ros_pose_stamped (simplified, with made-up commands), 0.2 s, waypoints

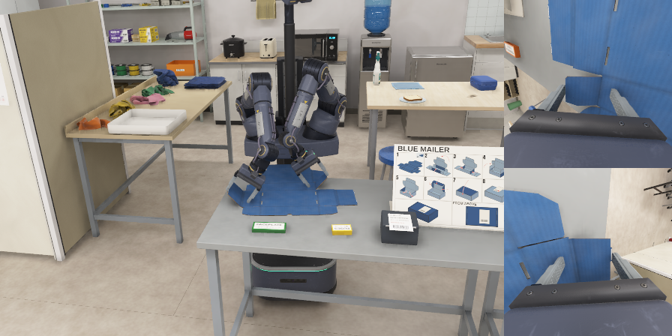R 553 -220 43, 0 -57 -82, 0 -82 57, 92. L 409 111 41, 0 56 -83, 1 -83 -56, 86. Base. Camera 2330 1 912, -92 -8 -39, -7 100 -5
right_pose: {position: {x: 0.5526, y: -0.2200, z: 0.0427}, orientation: {x: 0.954, y: -0.001, z: 0.000, w: 0.300}}
right_gripper: {position: 0.0916}
left_pose: {position: {x: 0.4089, y: 0.1107, z: 0.0407}, orientation: {x: -0.956, y: -0.006, z: 0.000, w: 0.292}}
left_gripper: {position: 0.0863}
base: {forward: 0.0000, left: 0.0000, turn_left: 0.000}

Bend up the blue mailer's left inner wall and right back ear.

right_pose: {position: {x: 0.5518, y: -0.2187, z: 0.0358}, orientation: {x: 0.943, y: 0.003, z: 0.001, w: 0.332}}
right_gripper: {position: 0.0854}
left_pose: {position: {x: 0.4080, y: 0.1107, z: 0.0348}, orientation: {x: -0.946, y: -0.005, z: -0.001, w: 0.323}}
left_gripper: {position: 0.0808}
base: {forward: 0.0003, left: 0.0002, turn_left: 0.001}
